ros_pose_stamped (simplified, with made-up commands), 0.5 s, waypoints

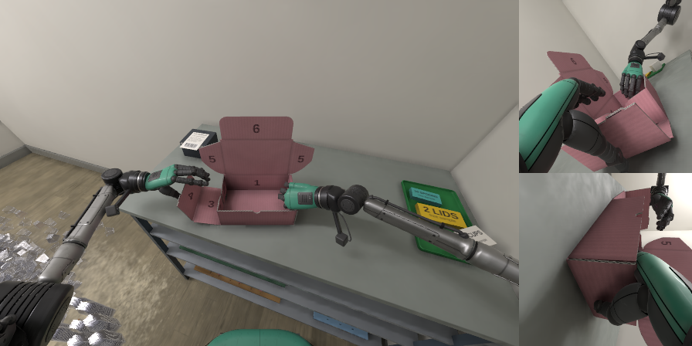R 503 -96 31, 68 10 -73, -9 99 4, 4, tips 15 32 125, 23 51 126, 4 52 124, -13 51 122, -28 51 109. L 490 202 80, 7 -75 -66, -6 66 -75, 96, tips 15 12 123, 21 -105 124, 4 -106 125, -13 -107 122, -27 -102 104. Base. Head 0 40. Camera 115 1 533, 71 0 -70, 1 -100 0
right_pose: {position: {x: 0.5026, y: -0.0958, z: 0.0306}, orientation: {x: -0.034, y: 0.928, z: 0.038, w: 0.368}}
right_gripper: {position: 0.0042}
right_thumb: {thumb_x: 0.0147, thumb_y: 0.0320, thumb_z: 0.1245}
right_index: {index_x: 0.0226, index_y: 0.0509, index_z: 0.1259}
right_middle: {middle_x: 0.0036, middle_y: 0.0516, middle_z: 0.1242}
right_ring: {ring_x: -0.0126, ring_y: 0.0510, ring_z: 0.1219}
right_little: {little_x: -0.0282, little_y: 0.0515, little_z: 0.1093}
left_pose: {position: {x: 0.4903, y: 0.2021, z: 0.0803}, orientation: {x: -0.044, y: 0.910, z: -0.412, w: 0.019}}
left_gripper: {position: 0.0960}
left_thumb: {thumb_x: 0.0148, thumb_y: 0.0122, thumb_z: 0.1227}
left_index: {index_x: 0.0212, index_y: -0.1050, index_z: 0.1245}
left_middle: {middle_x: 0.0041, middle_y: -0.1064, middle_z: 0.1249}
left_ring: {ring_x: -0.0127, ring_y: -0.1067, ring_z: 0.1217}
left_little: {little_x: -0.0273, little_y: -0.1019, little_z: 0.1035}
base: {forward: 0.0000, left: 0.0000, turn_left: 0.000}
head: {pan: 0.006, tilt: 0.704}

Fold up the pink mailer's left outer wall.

right_pose: {position: {x: 0.5025, y: -0.0957, z: 0.0207}, orientation: {x: -0.036, y: 0.928, z: 0.039, w: 0.369}}
right_gripper: {position: 0.0000}
right_thumb: {thumb_x: 0.0169, thumb_y: 0.0537, thumb_z: 0.1165}
right_index: {index_x: 0.0204, index_y: 0.0396, index_z: 0.1214}
right_middle: {middle_x: 0.0039, middle_y: 0.0485, middle_z: 0.1229}
right_ring: {ring_x: -0.0120, ring_y: 0.0481, ring_z: 0.1208}
right_little: {little_x: -0.0273, little_y: 0.0504, little_z: 0.1089}
left_pose: {position: {x: 0.4924, y: 0.1881, z: 0.0603}, orientation: {x: -0.044, y: 0.911, z: -0.409, w: 0.019}}
left_thumb: {thumb_x: 0.0148, thumb_y: 0.0116, thumb_z: 0.1237}
left_index: {index_x: 0.0212, index_y: -0.1061, index_z: 0.1241}
left_middle: {middle_x: 0.0041, middle_y: -0.1058, middle_z: 0.1258}
left_ring: {ring_x: -0.0126, ring_y: -0.1066, ring_z: 0.1217}
left_little: {little_x: -0.0278, little_y: -0.1036, little_z: 0.1028}
base: {forward: -0.0001, left: 0.0000, turn_left: 0.000}
head: {pan: 0.009, tilt: 0.704}
